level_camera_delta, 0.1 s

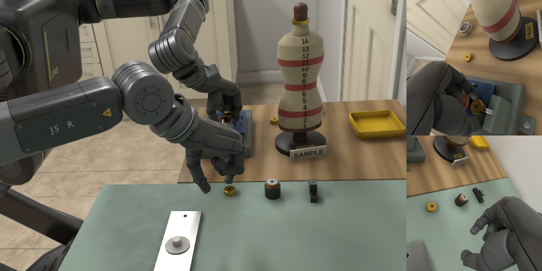R -20 415 599, 0 100 1, 88 0 47, 15, tips 15 26 124, 15 68 126, 7 43 74, -10 40 66, -21 39 60. L 4 458 878, 0 100 0, -79 0 -61, 12, tips 13 -28 124, 16 -65 125, 7 -45 64, -10 -41 58, -22 -41 52. Base. Camera 518, -5 48 88, 99 10 0

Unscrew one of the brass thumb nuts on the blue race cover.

R500500500500500500501t500500500i500500500m500500500r500500500l500500500 L500500501500560500501t500502500i500500500m500500501r500500501l501500500 B500500500
